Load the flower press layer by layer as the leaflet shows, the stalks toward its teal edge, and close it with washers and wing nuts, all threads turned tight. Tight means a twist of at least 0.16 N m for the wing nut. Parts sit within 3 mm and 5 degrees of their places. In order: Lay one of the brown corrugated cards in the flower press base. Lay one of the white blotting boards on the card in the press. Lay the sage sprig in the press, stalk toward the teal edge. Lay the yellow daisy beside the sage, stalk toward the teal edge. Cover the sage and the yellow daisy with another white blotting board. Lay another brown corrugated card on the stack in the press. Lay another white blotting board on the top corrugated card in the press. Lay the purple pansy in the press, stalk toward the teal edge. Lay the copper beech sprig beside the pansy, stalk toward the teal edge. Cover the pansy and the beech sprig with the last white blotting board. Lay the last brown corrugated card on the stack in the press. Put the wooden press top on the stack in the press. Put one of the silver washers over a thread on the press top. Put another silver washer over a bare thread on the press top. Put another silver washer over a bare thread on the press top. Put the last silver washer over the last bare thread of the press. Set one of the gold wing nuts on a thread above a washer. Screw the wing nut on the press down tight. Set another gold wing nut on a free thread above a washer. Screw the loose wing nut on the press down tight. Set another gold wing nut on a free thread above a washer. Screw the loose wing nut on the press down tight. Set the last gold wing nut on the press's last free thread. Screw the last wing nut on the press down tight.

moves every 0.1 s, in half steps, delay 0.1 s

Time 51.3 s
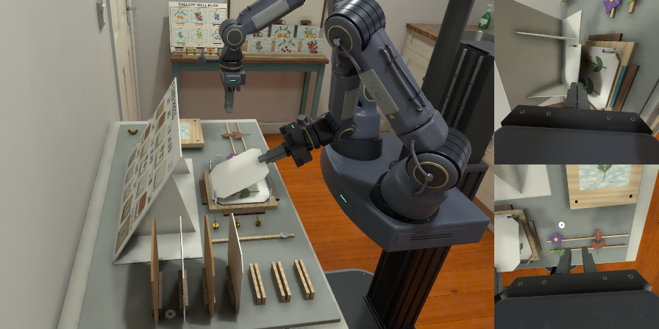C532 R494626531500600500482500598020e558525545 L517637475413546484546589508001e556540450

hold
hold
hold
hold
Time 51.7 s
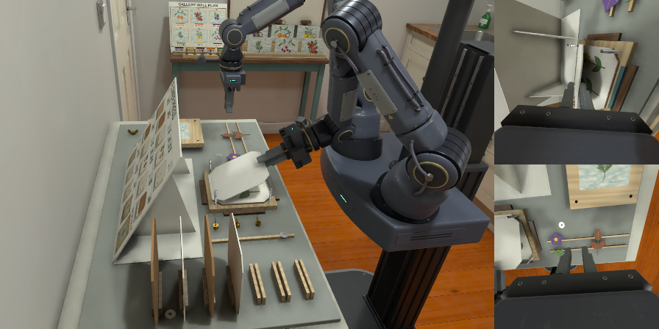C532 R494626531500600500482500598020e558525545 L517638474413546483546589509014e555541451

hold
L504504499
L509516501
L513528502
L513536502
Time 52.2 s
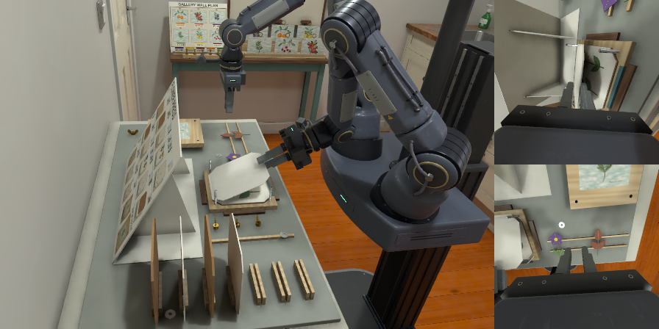C532 R494626531500600500482500598020e558525545 L518640475413547483546589509014e554543452

L511538500
L506536498
L502528499
L499518498
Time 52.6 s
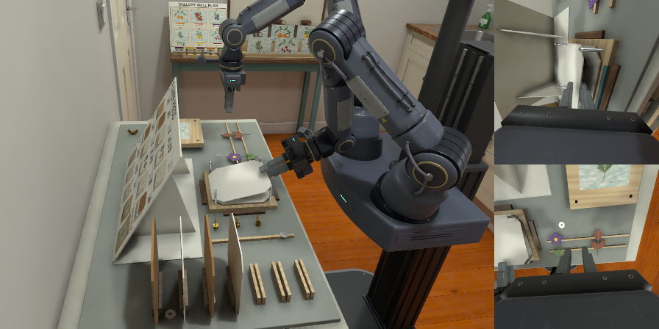C532 R494626531500600500482500598020e558525545 L519647475413546483546589509014e550550458

L504510499
L510504499
L518500502
L524498502
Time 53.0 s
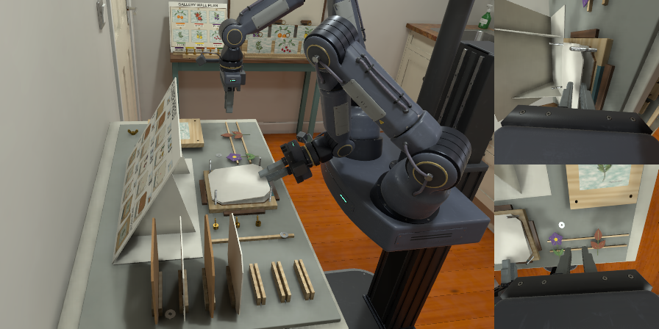C532 R494626531500600500482500598020e558525545 L520650475413546483546589509014e549552460

L527498503
L522498503
L515500501
hold
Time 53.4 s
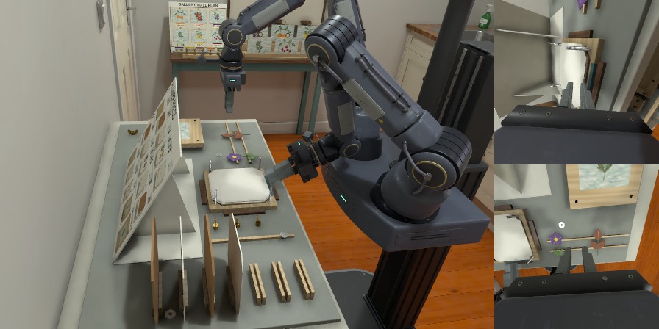C532 R494626531500600500482500598020e558525545 L524650476413546483546589509014e550553463

hold
hold
L502498499
hold
hold
L501498497
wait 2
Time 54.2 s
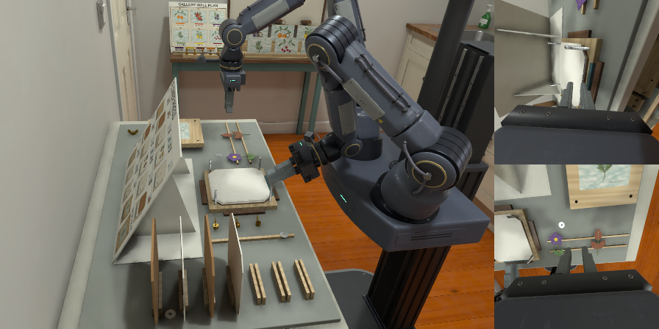C532 R494626531500600500482500598020e558525545 L525650476413547483546589509014e550553464

hold
L506488498
L510472499
L513450495501502497500
L514438486501500491516e531434427
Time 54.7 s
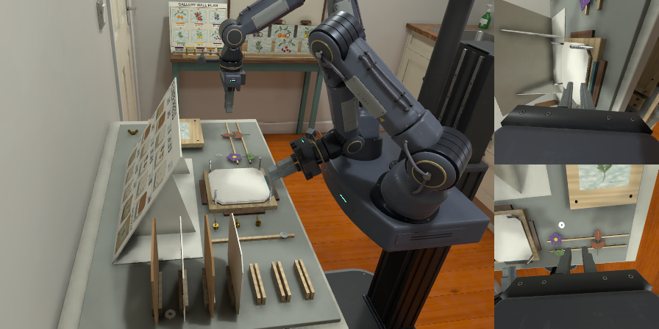C532 R494626531500600500482500598020e558525545 L526646476413547483546588509014e551550462

L511438458504498475500e539420359
Re499500492 L507444430508498457500e568412304
L505456418509500452500e602422304
L503464420509502452500
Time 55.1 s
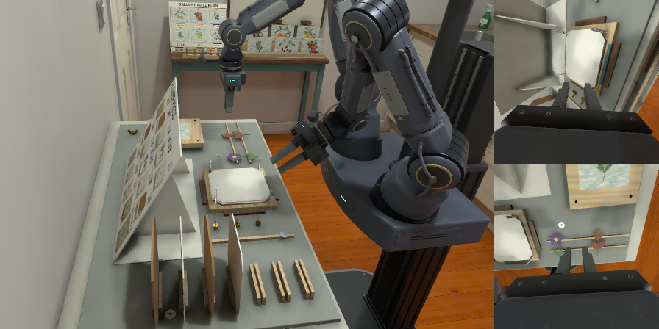C532 R493626531500600500481500598020e558525545 L528634466425565485564576512030e561534435

L504468422510500452500
L500468422511500454500
L496468423510502456500
L494468424508502457500
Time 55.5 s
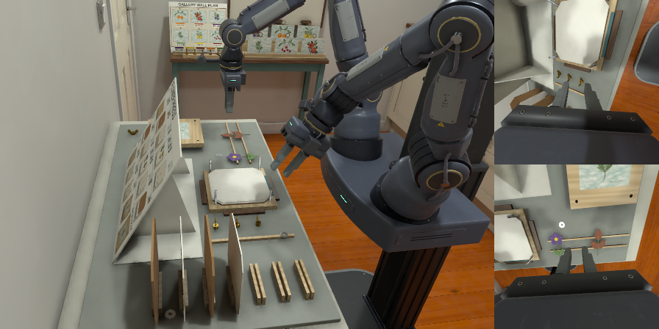C532 R494626531500600500482500598020e558525544 L528628449451587491585550517030e587525407

L487466411508502457500
L478466395507502455500
L462468388506502462500
L448472385506500470500
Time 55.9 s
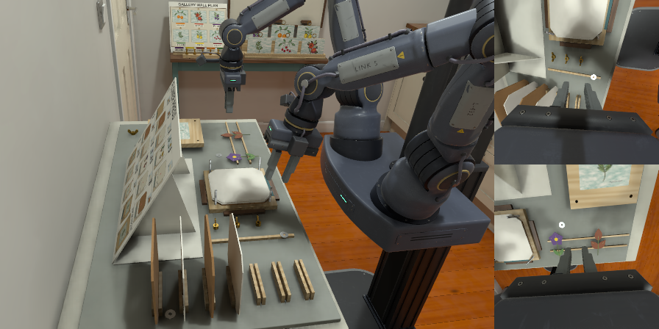C532 R494626531500600500482500598020e558525544 L523620429480598496596520518030e597526399

L438480386503500480500
L430482387502502487500
L423484385500502489500
L424484387499500492500
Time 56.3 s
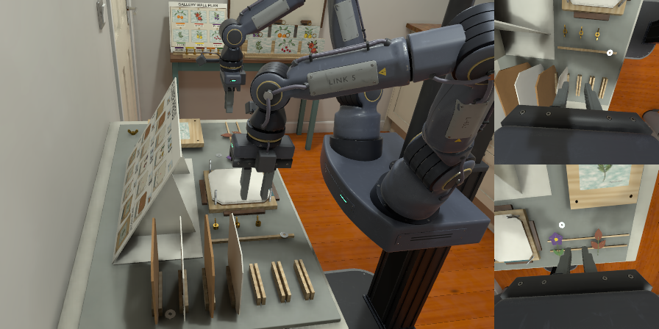C532 R494626531500600500482500598020e559525544 L509616405494600500598506518030e588532393

L432488399499500492500
L447490421
L469494454499500498500
L490496482
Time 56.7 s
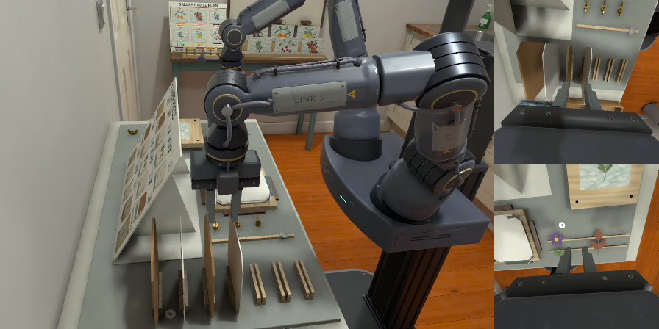C532 R493626531500600500482500598020e559525545 L496614385500600501598500518030e575541387

L499496498
hold
hold
hold
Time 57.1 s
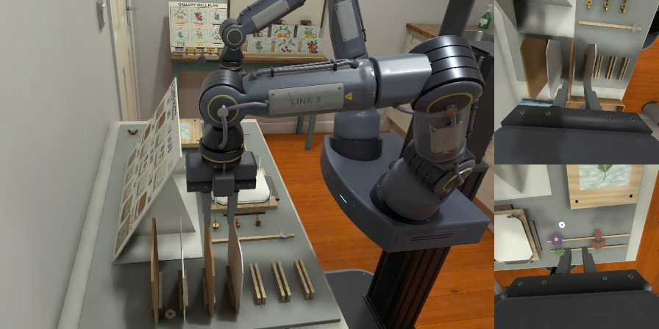C532 R494626531500600500482500598020e559525545 L495613384500600500598500518030e573542387

hold
L501498504
hold
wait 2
L498506501
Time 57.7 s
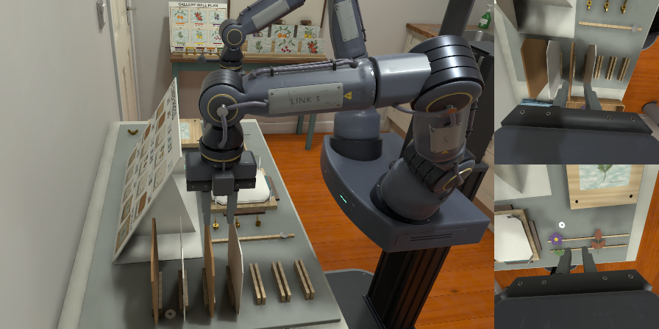C532 R494626531500600500482500598020e559525545 L495613385500600500598500518030e573542387

L492514501e487514492
L485526501
L484534497
L487536500
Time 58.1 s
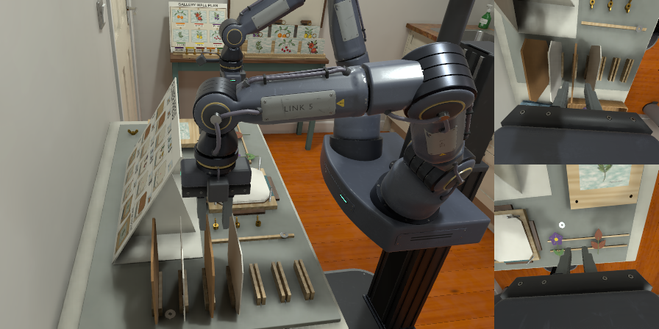C532 R494626531500600500482500598020e559525544 L493618384500600500598500518030e571544386

L494532500
L500526500
L502516499
L503506501
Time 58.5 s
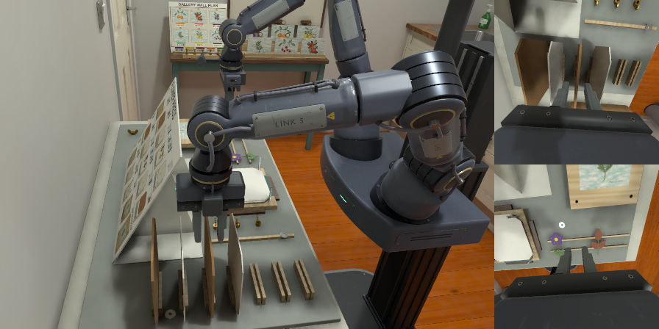C532 R494626531500600500482500598020e559525545 L491624384500600500598500518030e568547385

hold
hold
L503498501500500500470
hold
hold
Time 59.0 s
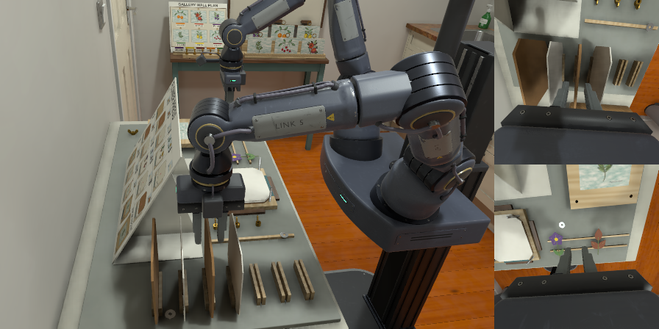C532 R494626531500600500482500598020e559525545 L491625384500600500598500518030e568547385

hold
hold
hold
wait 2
L502480499
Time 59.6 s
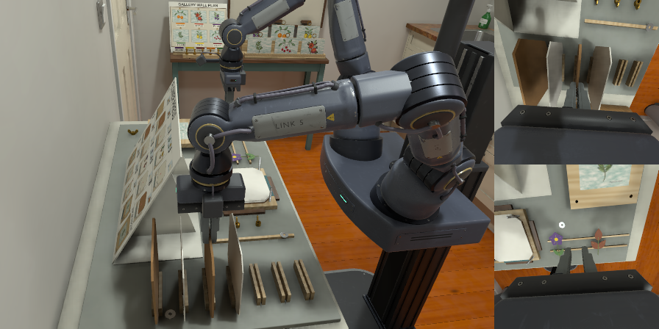C532 R494626531500600500482500598020e559525544 L491625384500600500598500518003e568547385

L501458504
L502440516498500501500
L503436533499500503500
L503450563498500505500
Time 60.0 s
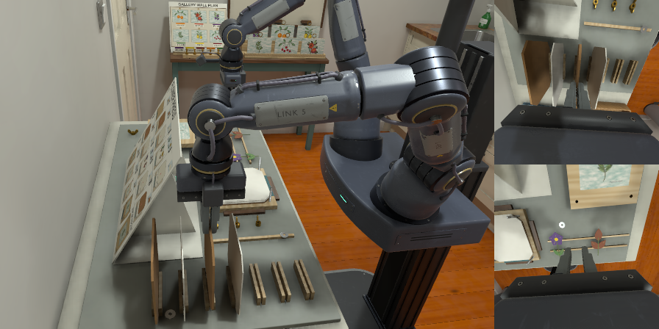C532 R494626531500600500482500598020e559525545 L491618385499600500598501518003e569545387

L505468592498500507500
L507478608499500509500
L507482610500500511500
L508484612498500513500
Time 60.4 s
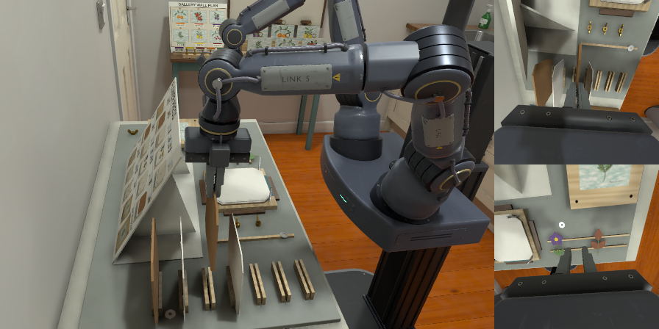C532 R494626531500600500482500598020e559525544 L492610402495600498598506518003e572539392

L513490608497500516500
L521494607497500520500
L531500604496500525500e527476522
L537506597496500529500
